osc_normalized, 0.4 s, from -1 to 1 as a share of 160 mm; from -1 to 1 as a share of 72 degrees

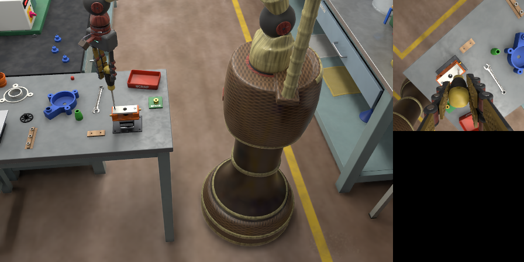R 624 200 1125, 3 1 -100, 90 -44 2, 31. Base. Camera 232 1213 1974, 5 -67 -74, -100 -9 2

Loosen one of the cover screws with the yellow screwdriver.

[-0.018, 0.000, -0.003, -0.016, -0.002, 0.677, 1.00, 0.000, 0.000, 0.000]
